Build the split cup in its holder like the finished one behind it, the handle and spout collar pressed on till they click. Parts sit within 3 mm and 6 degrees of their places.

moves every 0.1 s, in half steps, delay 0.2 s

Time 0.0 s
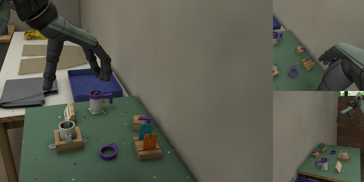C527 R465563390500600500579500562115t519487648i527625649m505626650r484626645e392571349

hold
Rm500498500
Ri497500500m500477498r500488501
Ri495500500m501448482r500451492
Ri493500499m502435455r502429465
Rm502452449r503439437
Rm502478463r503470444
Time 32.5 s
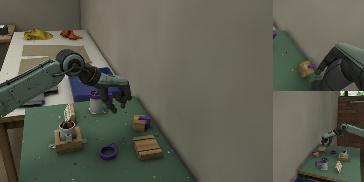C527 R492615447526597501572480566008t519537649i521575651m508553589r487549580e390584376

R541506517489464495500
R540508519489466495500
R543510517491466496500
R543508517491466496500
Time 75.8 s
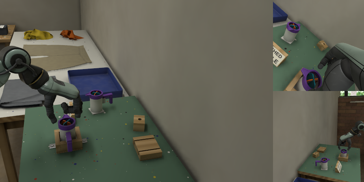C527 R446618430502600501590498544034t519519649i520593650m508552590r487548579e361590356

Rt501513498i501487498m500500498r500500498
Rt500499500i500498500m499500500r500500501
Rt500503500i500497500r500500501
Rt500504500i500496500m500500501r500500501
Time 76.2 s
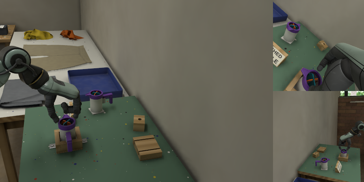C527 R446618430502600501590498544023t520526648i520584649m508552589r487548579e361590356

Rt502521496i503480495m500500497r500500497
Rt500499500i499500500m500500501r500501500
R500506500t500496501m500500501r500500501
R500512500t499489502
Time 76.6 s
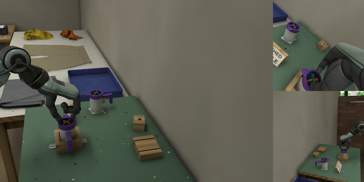C527 R446618431502600501590498544011t520534647i521576648m508552588r487549579e361590356

R500516500i499505501
R500516500
R498516499
R500522500
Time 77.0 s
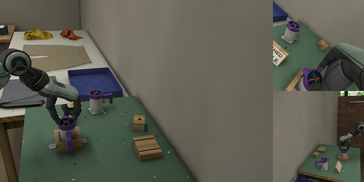C527 R446619431502600501590497544022t520528648i520584650m508552590r487548580e361589355

R500528500t500499501
R500530500i500502500
R500532500
hold
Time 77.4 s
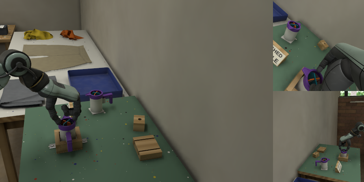C527 R446620431502600501590497544022t519528648i520584650m508552590r487548580e361589356

hold
R500512500t501494501i500506500
R498494499t501491502i500509501
R500474500t500489501i499509500
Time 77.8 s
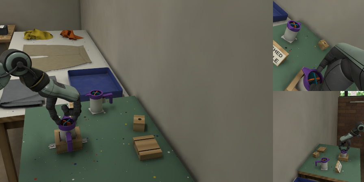C527 R446620431501600501590499544021t519528648i520586650m508552590r487548580e362590356

R502456496i499503500
R509438482t500500499i500499500
R522430468t500503499i500497500
R532442455
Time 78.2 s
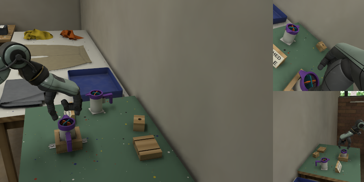C527 R447611429502600501590498544035t519518649i519593650m508552590r487548580e363590357

R539458447
R532474453
R521484465
R511492483
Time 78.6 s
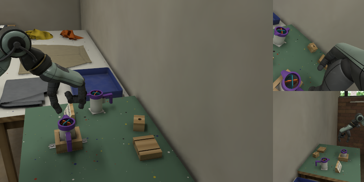C527 R454600418502600501590498544032t519521648i519591650m508552590r487548580e367589360

hold
R499500502
hold
hold
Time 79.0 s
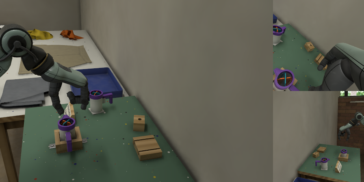C527 R455600416502600501590498544032t519521648i519591650m508552590r487548580e368589360

hold
hold
hold
hold
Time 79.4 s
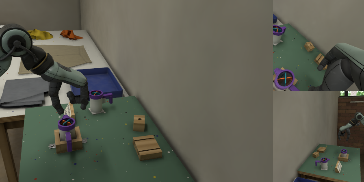C527 R455599416502600501590498544032t519521648i519591650m508552590r487548580e368589360

hold
hold
hold
hold
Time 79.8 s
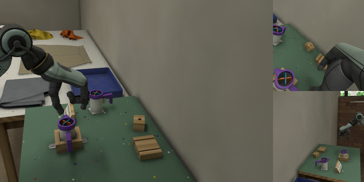C527 R455600416502600501590498544032t519521648i519591650m508552590r487548580e368589360

done
